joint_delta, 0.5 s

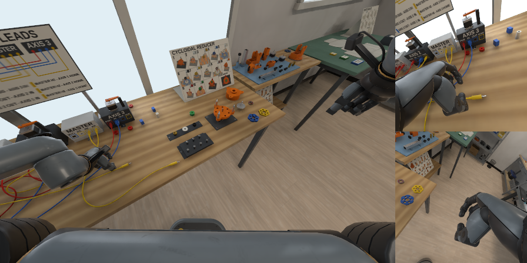R joints 95 121 -81 118 -91 90 -97, 419 -400 284, -1 25 -97, 41 -88 -23, 6, tips 17 30 107, 25 62 109, 6 44 75, -13 40 66. L joints 96 130 -126 143 -140 51 -77, 360 353 58, 14 -21 -97, -68 -73 6, 11, tips 17 -27 108, 26 -65 109, 6 -44 75, -13 -40 67. Torso joints 649. Base. Camera 125 1 558, 62 0 -78, 1 -100 0

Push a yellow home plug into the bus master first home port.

R500502500501500499499500t500499500i500500500m500500499r500500500 L465278455470363538772500t500500500i500499501m500500500r500500500 B500500500
